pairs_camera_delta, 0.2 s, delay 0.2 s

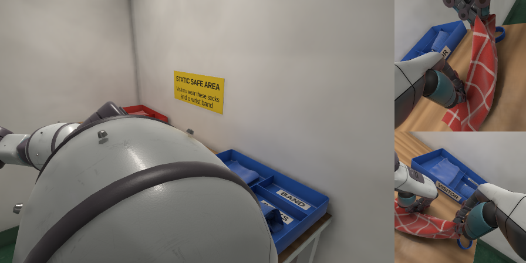R -48 188 458, -1 93 36, 76 -22 60, 0, tips 21 49 153, 32 64 154, 6 61 154. L -109 249 614, -2 93 36, -100 -1 -2, 0, tips 21 -47 154, 30 -65 155, 5 -60 154. Base. Camera 477, 1 -93 -36

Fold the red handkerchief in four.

R: position x=+1 y=-1 z=+1 thumb thumb_x=+3 thumb_y=+30 thumb_z=-13 index index_x=-3 index_y=-16 index_z=-8 middle middle_x=+1 middle_y=-10 middle_z=-5 | L: position x=-2 y=-6 z=-1 rotation rx=-0.5 ry=-1.4 rz=-0.6 thumb thumb_x=+4 thumb_y=-35 thumb_z=-15 index index_x=-2 index_y=+24 index_z=-11 middle middle_x=+1 middle_y=+9 middle_z=-5 | base forward=+0 left=+0 turn_left=+0.0
